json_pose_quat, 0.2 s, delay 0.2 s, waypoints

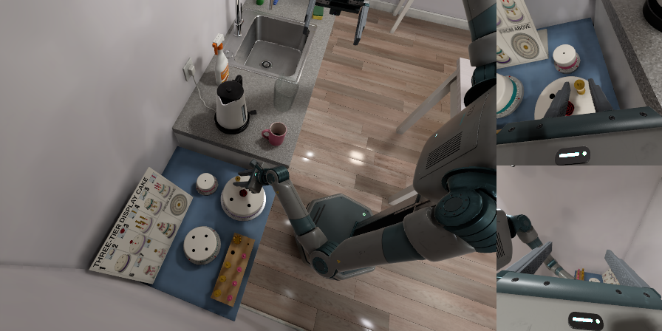R 549 -44 755, -25 96 -11, 97 25 0, 128. L 676 244 139, 63 9 -77, 14 -99 0, 44. Base. Camera 442 592 1196, 20 -37 -91, -86 -51 2
{"right": {"position": [0.549, -0.044, 0.755], "rotation": [0.527, -0.454, -0.591, -0.409], "gripper": 0.128}, "left": {"position": [0.676, 0.244, 0.139], "rotation": [0.024, -0.938, -0.068, -0.340], "gripper": 0.044}, "base": [0.000, 0.000, 0.000]}

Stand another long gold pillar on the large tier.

{"left": {"position": [0.636, 0.287, 0.181], "rotation": [0.049, -0.930, -0.136, -0.338]}, "base": [0.001, 0.001, 0.000]}
